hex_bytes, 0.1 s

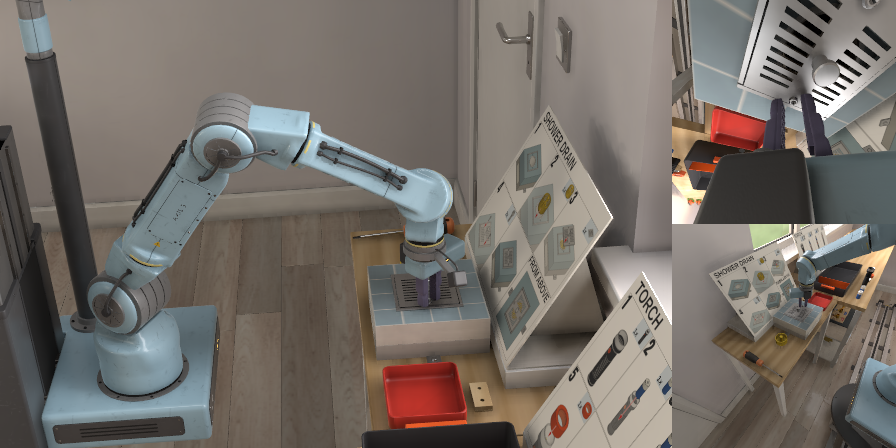R 96 988 1491, 0 100 0, 74 0 68, 18. Base. Camera 1078, -3 49 87, 100 5 0

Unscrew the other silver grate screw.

8118048017FD803A8FC19800800800
